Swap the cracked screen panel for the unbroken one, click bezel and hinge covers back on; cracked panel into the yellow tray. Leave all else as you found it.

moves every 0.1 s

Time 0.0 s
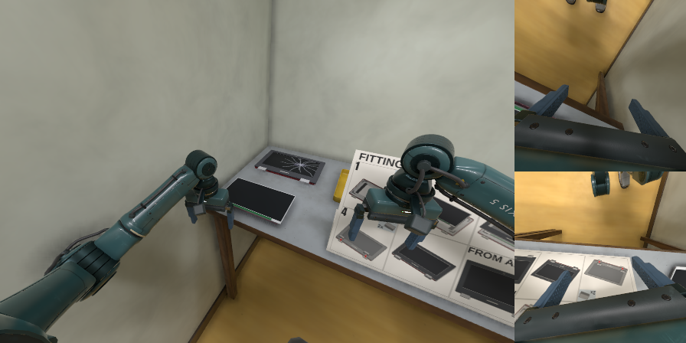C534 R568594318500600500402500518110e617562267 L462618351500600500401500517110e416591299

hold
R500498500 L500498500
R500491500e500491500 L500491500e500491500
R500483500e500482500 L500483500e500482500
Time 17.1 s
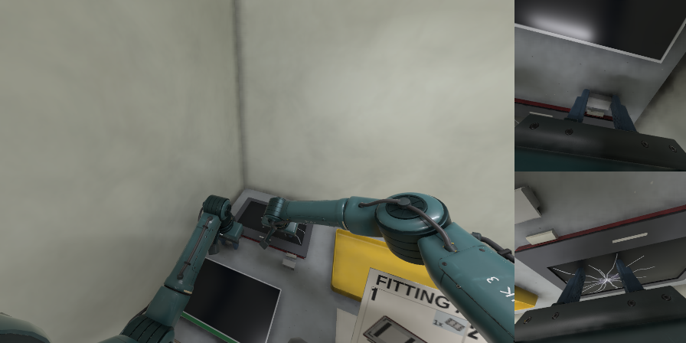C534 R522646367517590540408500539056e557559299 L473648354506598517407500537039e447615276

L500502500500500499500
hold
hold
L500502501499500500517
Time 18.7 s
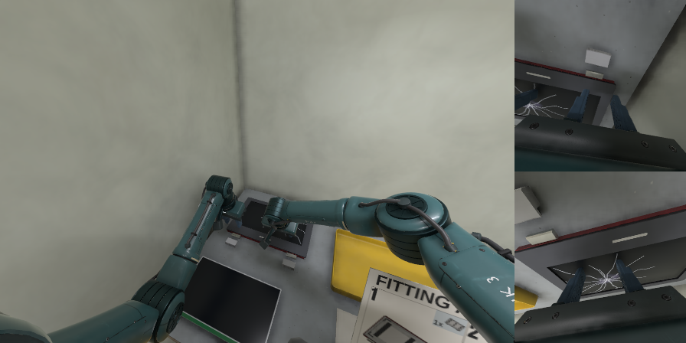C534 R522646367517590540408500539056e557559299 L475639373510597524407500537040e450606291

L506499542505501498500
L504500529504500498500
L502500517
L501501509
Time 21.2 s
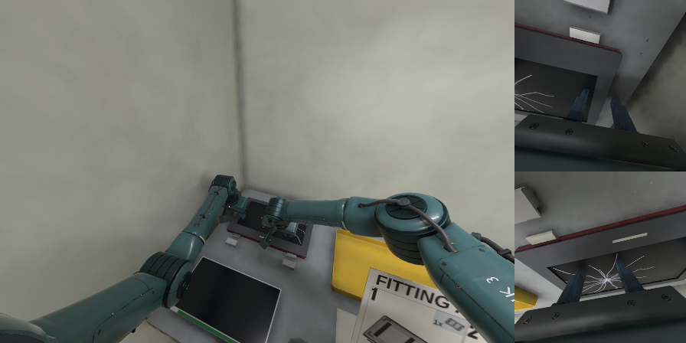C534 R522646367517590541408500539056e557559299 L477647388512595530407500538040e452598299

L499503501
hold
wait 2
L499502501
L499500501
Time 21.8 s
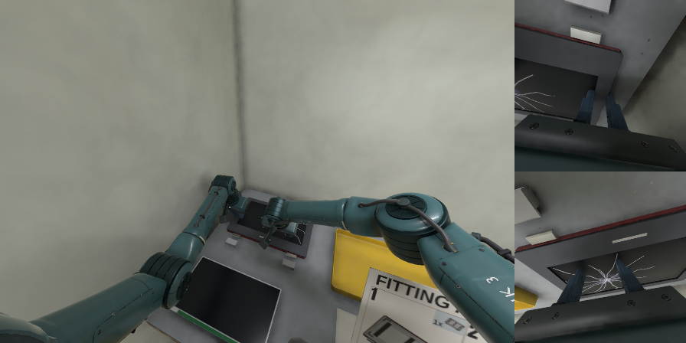C534 R522646367517590541408500539056e557559299 L477647388513595530408501538022e452598299

R500508499 L499497501
L500492501
L500489501
R501509499 L500489501
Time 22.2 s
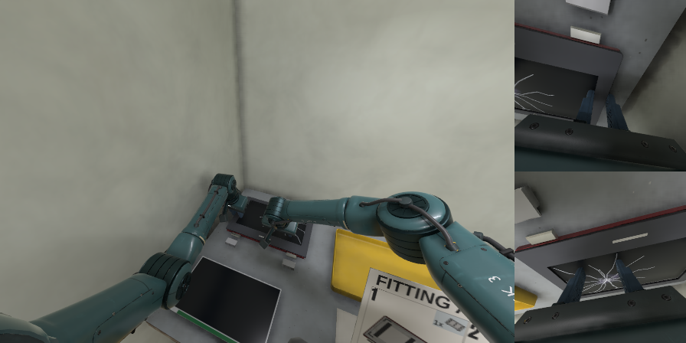C534 R522646367516590541408499539055e558559299 L476645387512595530407500538022e452598298

hold
hold
L500502500
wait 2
L501502501
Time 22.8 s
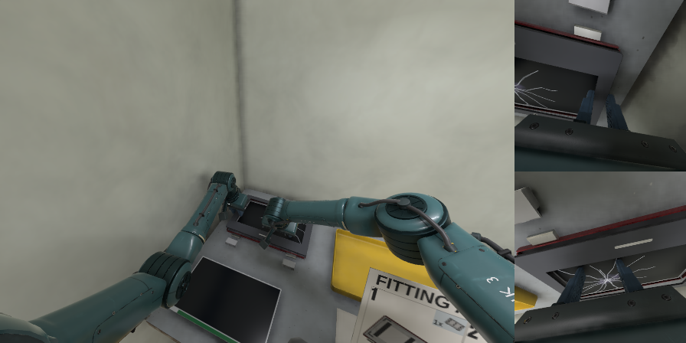C534 R522646367517590540408500539056e557559299 L476643388512595530407500538022e452598299

hold
hold
hold
R502498499
R504488498
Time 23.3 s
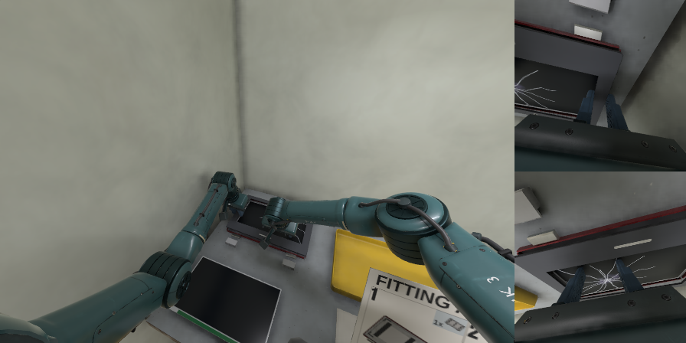C534 R522646367517590540408500539056e558559299 L477643388512595530407500538022e452598299

R513478494500504502500
R525476487499508503490
R538481481498512504500
R546489476497515505500
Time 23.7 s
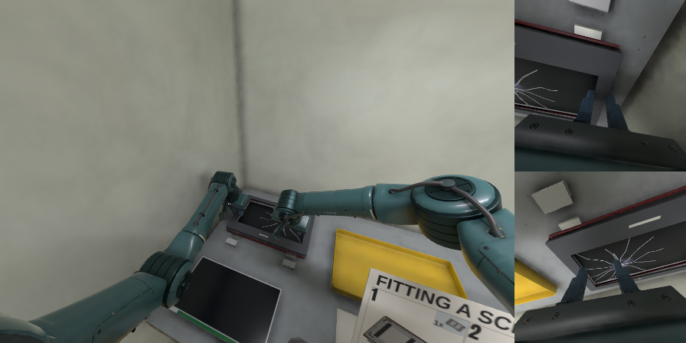C534 R532637362517591537412497548046e571550298 L477643388512595530407500538022e452598299

R550495474497517505500
R552497474497517505500 L501498499501499500500
R551500474497517505500 L506490497503499500500
R551500474497517504500 L514480495507500500500
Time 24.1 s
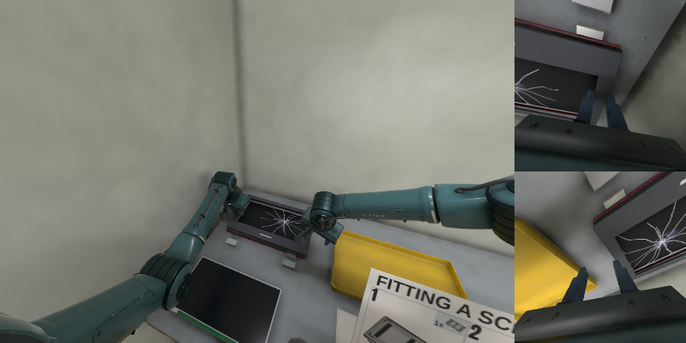C534 R550636352518594530425493566046e590545292 L477643387512594531407499537022e452599297

R551501473497517504500 L524468491513500500500
R551500473497517504500 L531460487517499500500
R550500474498517503500e533494474 L533455486517498499500e507510487
R550500475498516502500e529494474 L531453487517498498500e514509484
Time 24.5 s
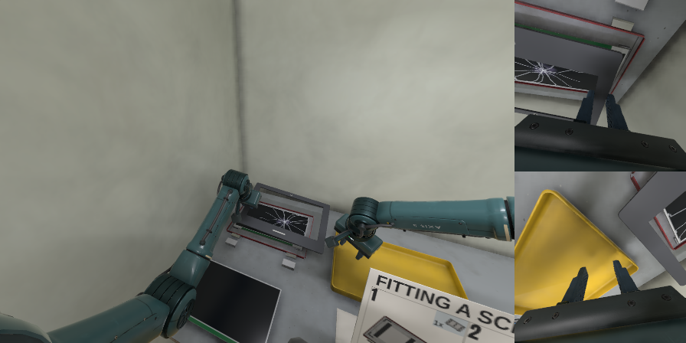C534 R575636340519596521447492585046e606543281 L489625383511585552407490534022e455605290

R549500475497516502500e529501471 L528451488516500496500
R550500474497517502500e531507465 L526448488515500494500
R551500474498518502500 L524445490514500493500
R550500474498517501500 L522446490513501492500
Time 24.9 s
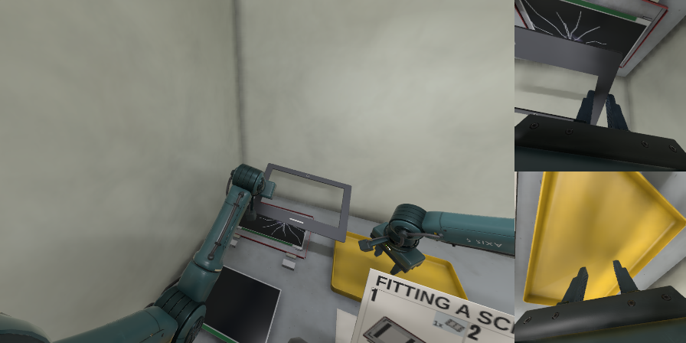C534 R596636329520597513470494595046e619544267 L501604378516570570406490532022e461607285

R550500474498517501500 L520444491512501490500
R551500474498517501500 L519443490512501490500
R550500475498517500500 L519444490513501491500
R551500474497518499500 L519443489514501491500e502492510
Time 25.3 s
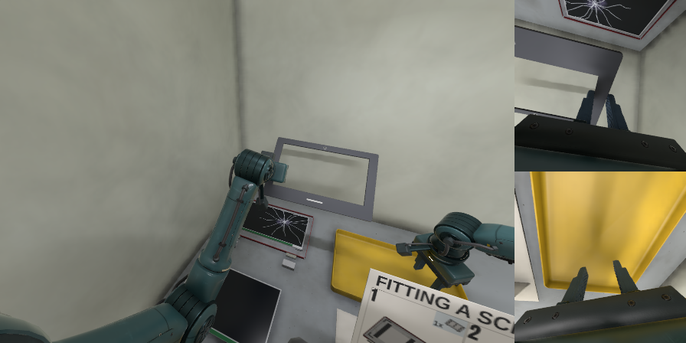C534 R618636318521598505495496600046e627545253 L509579373525553581405496532022e467605286

R550500474498517499500 L518444488515501491500e500491512
R549500475498517499500 L518444488515501492500e506490509
R550500475498517499500e507505478 L519443487516500493500e506487512
R551500474498517499500 L519443487517500493500e502485516
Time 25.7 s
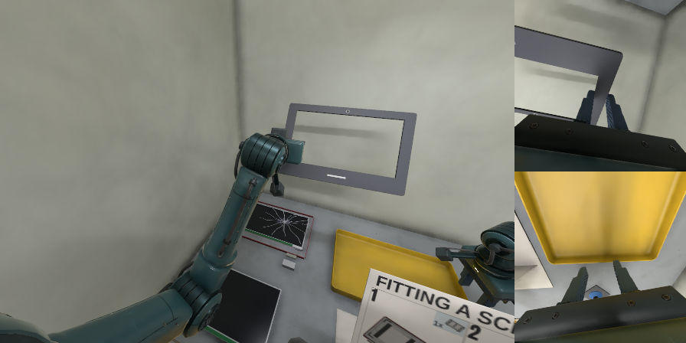C534 R640636307522597496521499598046e631546243 L518555368531530590405500532022e468600291

R550500474498517498500 L518446487517500494500e505486513
R550499475498518497500 L516449486516500494500e505484513
R550500474498517497500 L513463489512500496500e498486514
R548500475499516497500 L507479494507500498500e496491510
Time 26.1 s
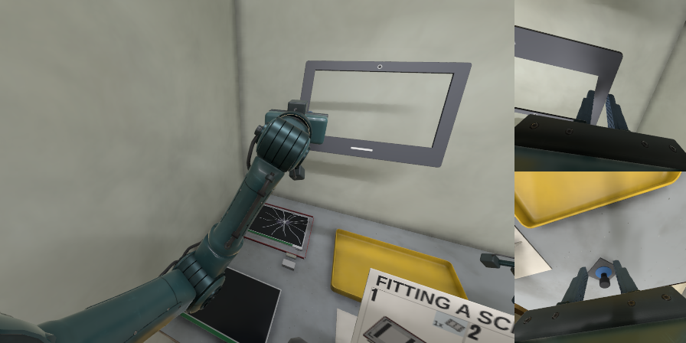C534 R661636295523597487545501589046e632547239 L524534363532507595405500532022e469594297

R538499481499513497500 L503491499
R526499487499509498500 L501497500501501499500
R515500493
R507500497500502499500
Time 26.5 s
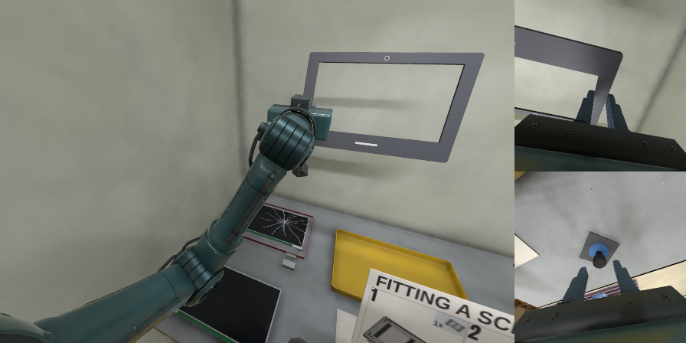C534 R673635289523596483557501582046e632548239 L525532362532504595405500532022e468593298

R502500499
hold
hold
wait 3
L500499499
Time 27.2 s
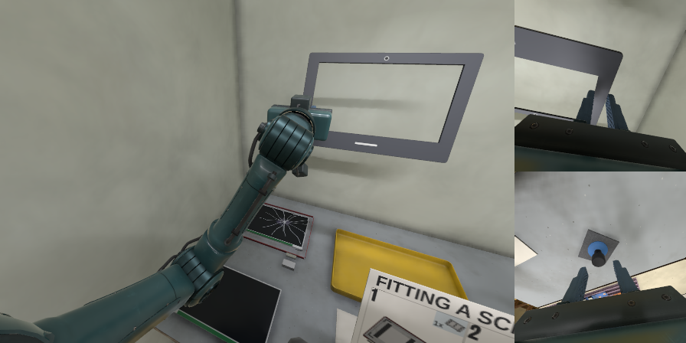C534 R674635289524596483558500581046e632548239 L525532362532504595405500532022e468593298

L500498499
hold
hold
hold
R502508500
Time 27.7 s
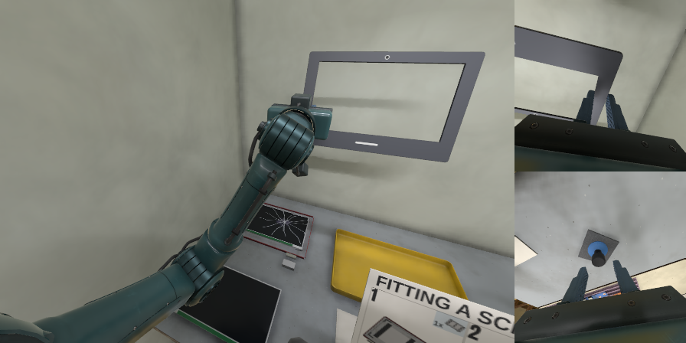C534 R674635289524596483558500581046e632548239 L525532362532504594405500532022e469592298

R503516499
R502522499 L500500500
R501523500
R500517500
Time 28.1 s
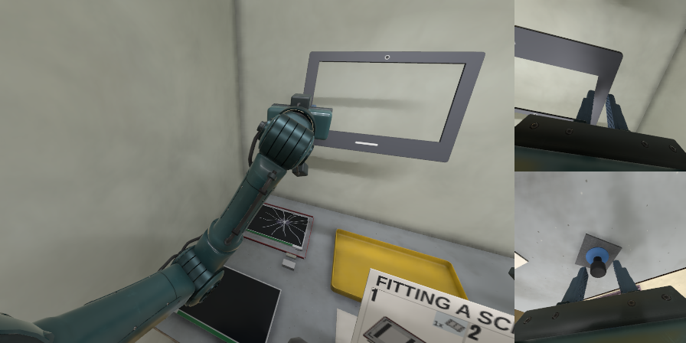C534 R675642288524596483558500581046e630552243 L525532362532504594405500532022e469592298

R500509500
R500504500
R500502500
hold
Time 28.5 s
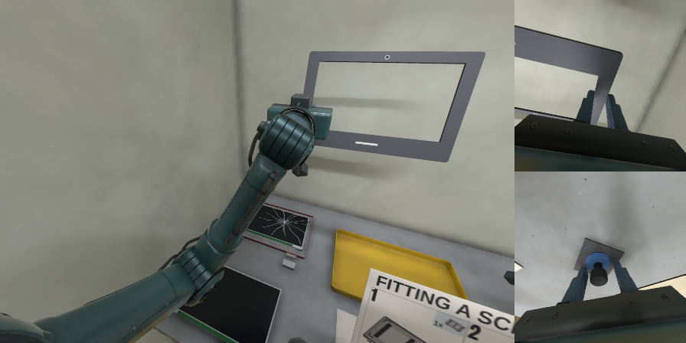C534 R675646288524596483558500581046e630553244 L525532362532504594405500532022e469592298

hold
R500500500500500500469
hold
hold
hold
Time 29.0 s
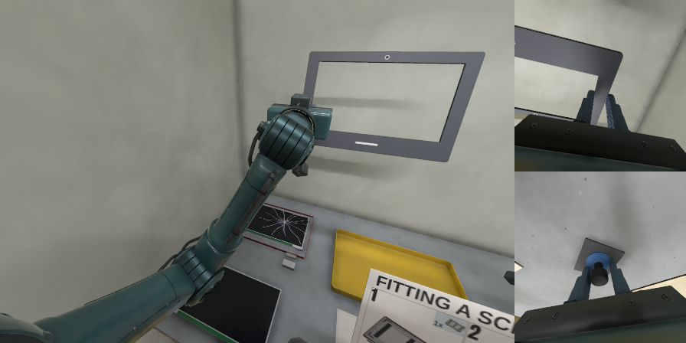C534 R676646288524596483558500581029e630553244 L525532362532504595405500532022e469593298

hold
hold
R500501500
R500497500
R498491502500499500500
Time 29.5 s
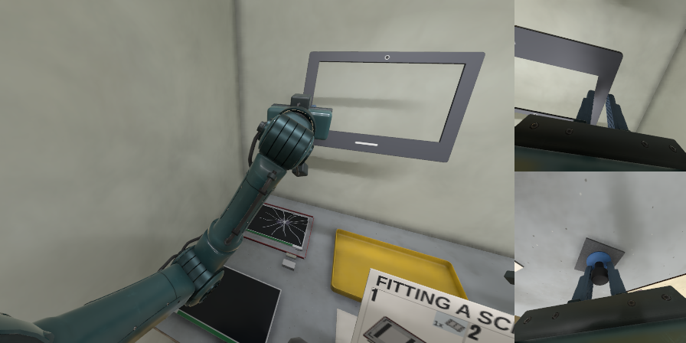C534 R675646288524596483558500581024e630553243 L525532362532504594405500532022e469593298

R491486512500496501500
R483485524500492502500
R474488535500487502500
R469492543501484502500
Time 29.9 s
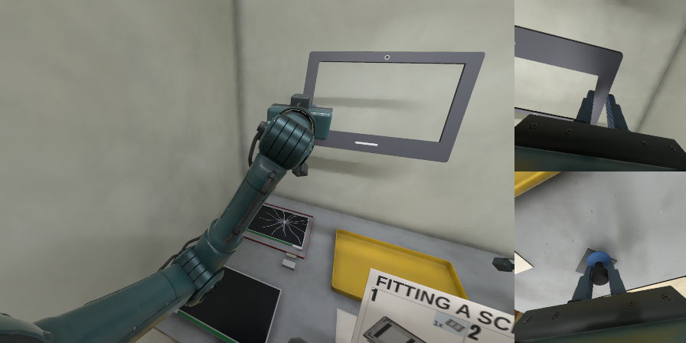C534 R669640298524596486548501588024e630551245 L525532362532504595405500532022e469592298

R466494546500483503500
R465495547500483503500e488497531
R465496547501483502500
R465496547501482502500
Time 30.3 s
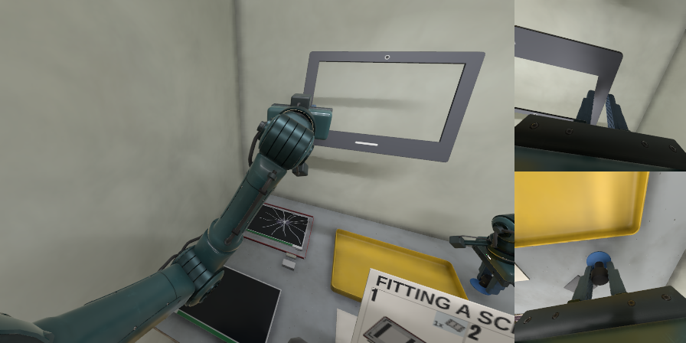C534 R654638318523597492524502597024e625550257 L525532362532504595405500532022e469592298

R466497546501483502500
R466497546501483501500
R465496546501483501500
R466496545501483501500
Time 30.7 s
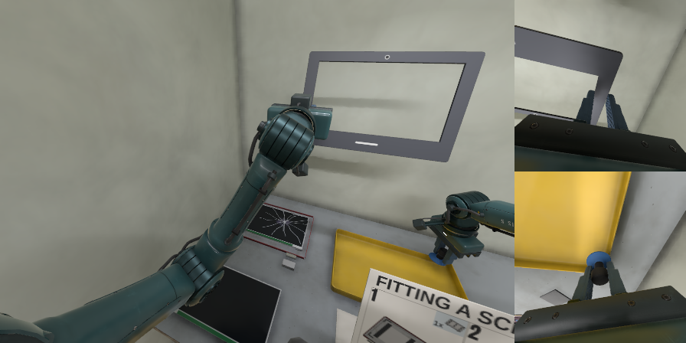C534 R639636337522598499499501600024e616552270 L525532362532504595405500532022e469592298

R470496540501485500500
R478498530501489500500
R488499517501493500500
R496499506
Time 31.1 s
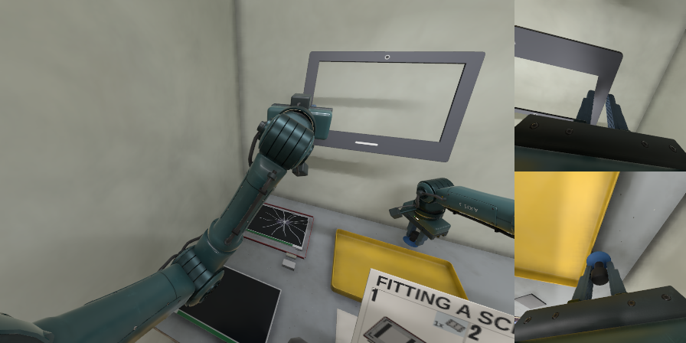C534 R629635350521598504482500598024e608554279 L525532362532504595405500532022e469592298

hold
hold
B500500501
B498502510
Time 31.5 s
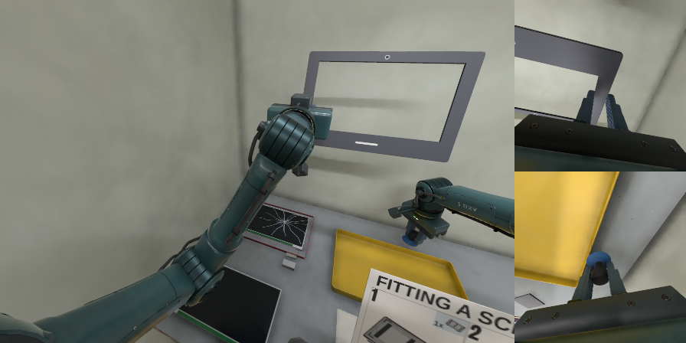C534 R629635351521598504481500598024e608554279 L525532362532504594405500532022e469592298

B496505526
B493509544
B490511556
B489512563
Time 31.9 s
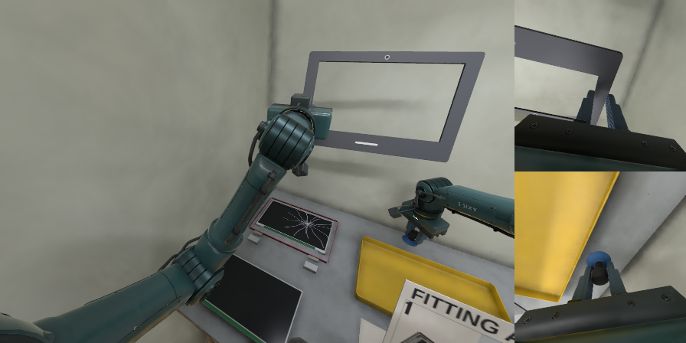C534 R629635351521598504481500598024e610554277 L525532362532504594405500532022e471592299

B489512563
B490511557
B492508544
L501500500500499500500 B495505528
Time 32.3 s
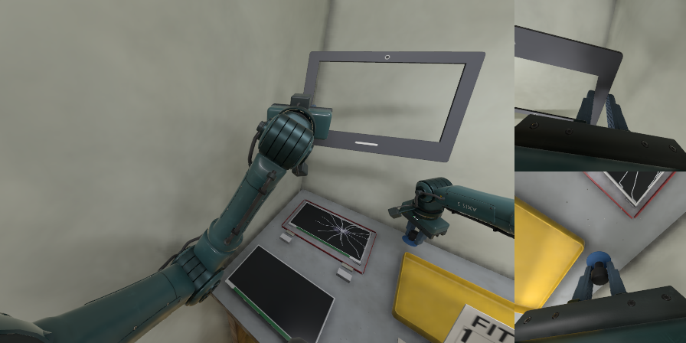C534 R629635351522598504481500598024e609554279 L525532362533504594405500533022e470592299

hold
L502500500
R501501500
hold
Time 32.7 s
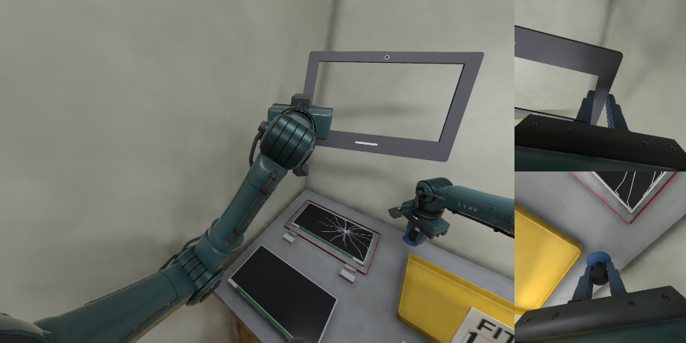C534 R629635351521598504481500598024e607554279 L525532362532504595405500532022e469592298

hold
hold
hold
R489501504500496500500
R476501509501492500500
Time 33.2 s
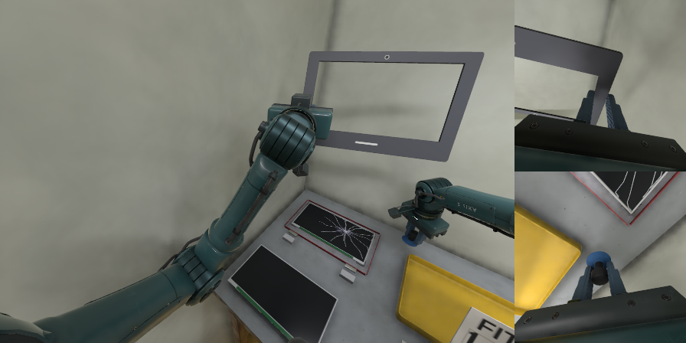C534 R627636351521598504480500598024e607554280 L525532362532504595405500532022e469592298

R462502515501487499500
R453502519501484499500
R447503521501481499500
R448503521501482499500
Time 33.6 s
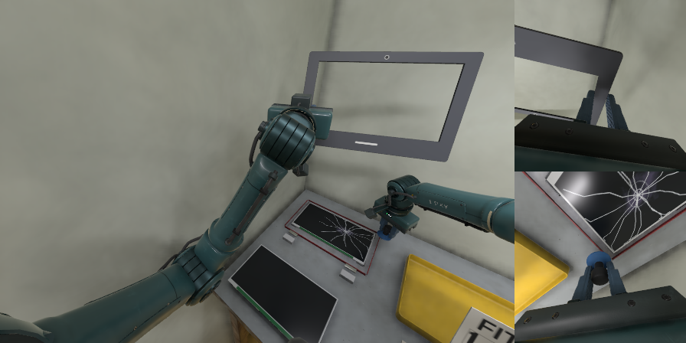C534 R609636359521597511458499591024e602554284 L525532362532504595405500532022e469592298

R448503521501482499500
R448503521502482498500
R447503521502481498500
R449503519502482498500
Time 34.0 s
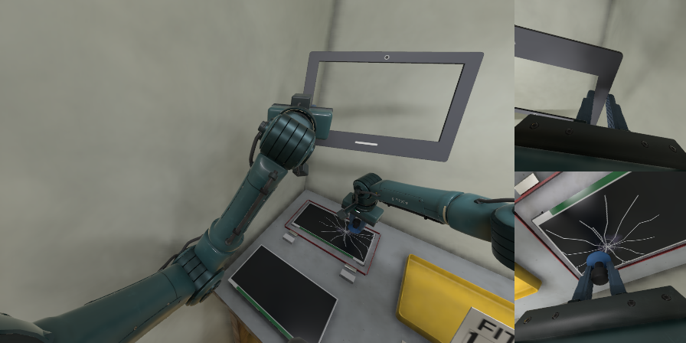C534 R586638368520596518435499576024e591556291 L525532362532504595405500532022e469592298

R459502516501486498500
R473502511501491498500
R485501506501495499500
R493500503
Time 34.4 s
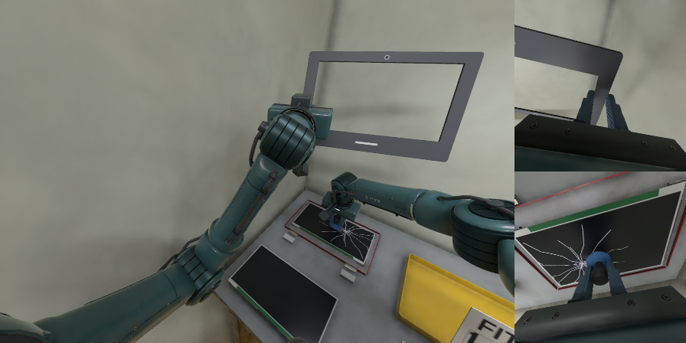C534 R573639373519596523424500565024e583557294 L525532362532504595405500532022e469592298

R498499501500499500500
R499500500
R500500500
hold
hold
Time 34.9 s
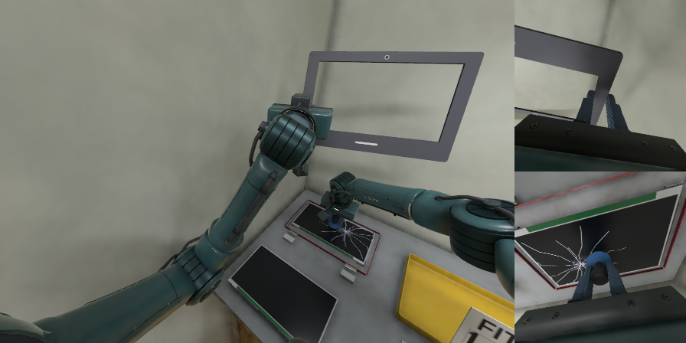C534 R572639373519596523423500564024e582558294 L525532362532504595405500532022e469592298

R499509501
R499517501
R499519500500499500500
R500513500
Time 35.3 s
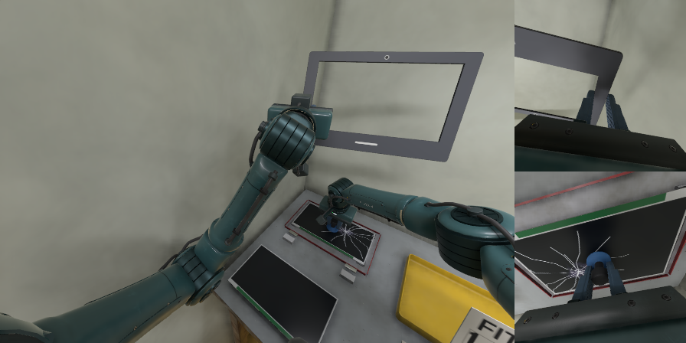C534 R572645373519596523423500564024e579561294 L525532362532504595405500532022e469592298

R500508500
R500505500
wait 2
R500503500
R500500500
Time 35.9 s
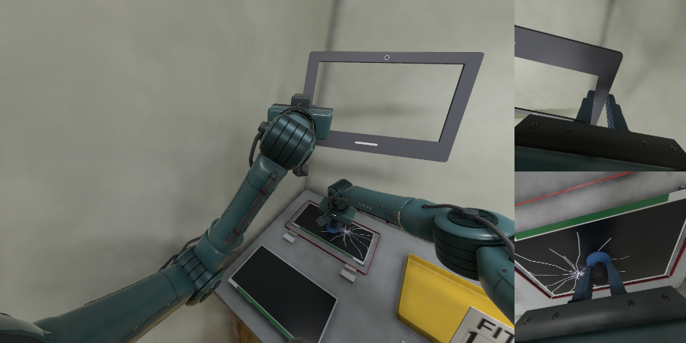C534 R572645374519596523423500564024e579562295 L525532362532504595405500532022e469592299

R500495500
R502488499
R508480491
R516479481
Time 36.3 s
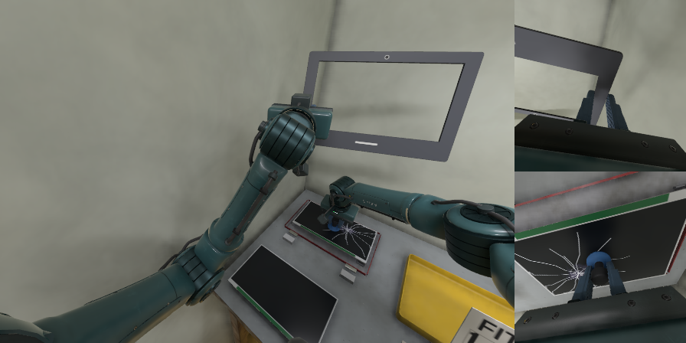C534 R574641372519596523423500564024e584558293 L525532362532504595405500532022e469592298

R525483471e543473483
R531489464e545476477
R534494460
R535497459
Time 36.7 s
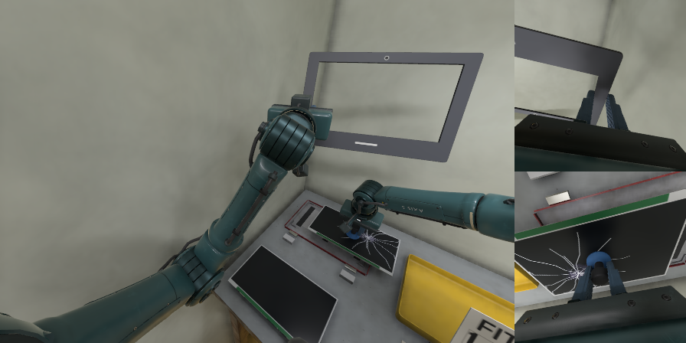C534 R584637360519595523423499564024e602549284 L525532362532504595405500532022e469593298

R535499459
R535499459
R535499458
R535499459500501500500
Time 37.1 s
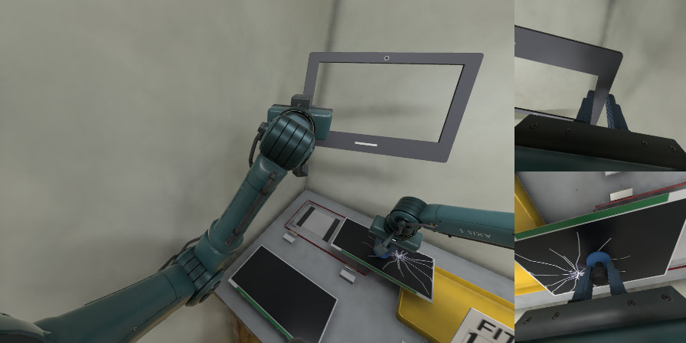C534 R601636340518596523423500564024e618546269 L525532362532504595405500532022e469593298

R534500460
R534500460e523502455
R534500460e521503452
R535500459
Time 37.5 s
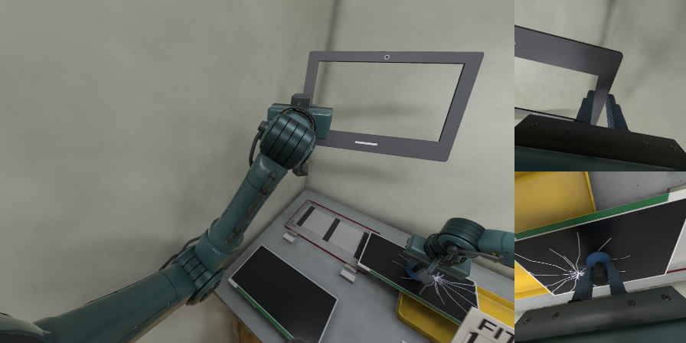C534 R615636323518595523423499564024e628545250 L525531362532504595405500532022e469592298

R535499459
R534499460
R534500460
R532500461
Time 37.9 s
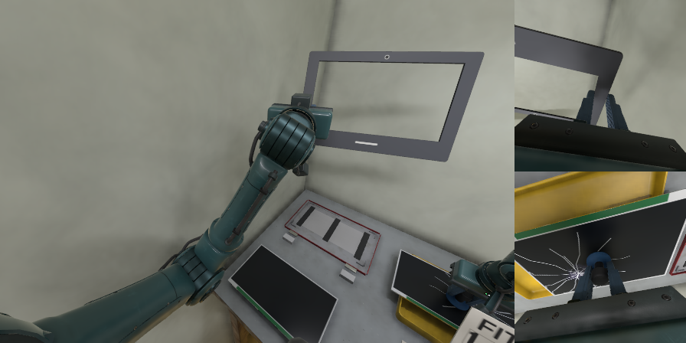C534 R630636305518596523423499564024e633546229 L525532362532504595405500532022e469592298

R525499470
R517499481
R509499490
R504500495
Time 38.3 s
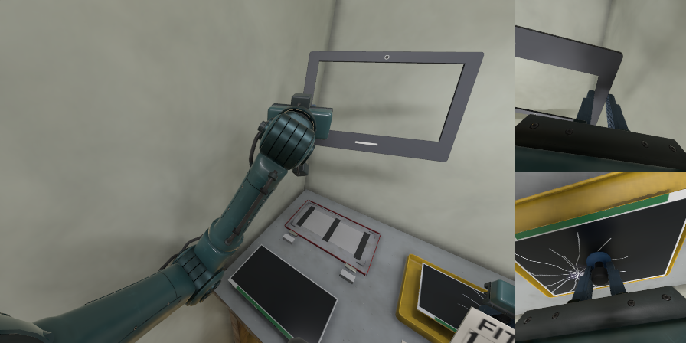C534 R638636296519596523423499564024e633547218 L525532362532504595405500532022e469592298

hold
R501499499
hold
R500499500
